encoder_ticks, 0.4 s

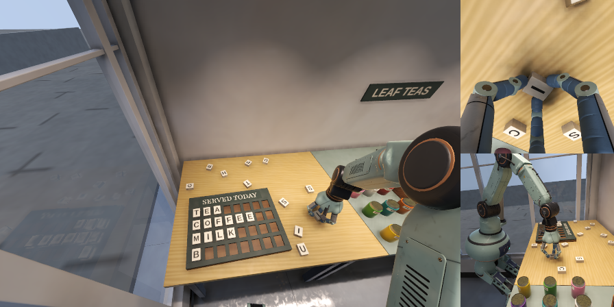R joints 16 27 108 5 35 -46, 432 -128 21, 1 0 -100, 89 45 1, 32, tips 0 -24 147, 21 11 147, -21 11 147. Torso joints 173. Base. Camera 62 220 671, 74 9 -66, 12 -99 0
2226,2352,3275,2109,2443,1521,32,0,-24,147,21,11,147,-21,11,147,173,0,0,2048

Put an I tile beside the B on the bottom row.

2226,2328,3276,2106,2466,1525,16,0,-15,143,10,6,142,-9,5,142,173,0,0,2048
